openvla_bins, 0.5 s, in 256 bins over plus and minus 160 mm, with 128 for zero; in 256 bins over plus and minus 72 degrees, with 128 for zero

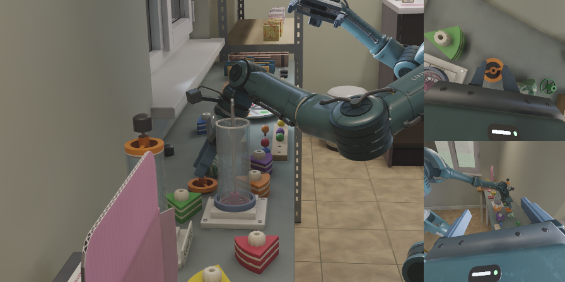R 255 -315 1466, -32 38 -87, -92 -34 19, 110. L -24 53 1199, -46 85 26, -5 -32 95, 34. Camera 483, -4 -95 -32

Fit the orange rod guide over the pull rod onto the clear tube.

128 128 128 128 128 128 255 128 137 131 128 128 128 21
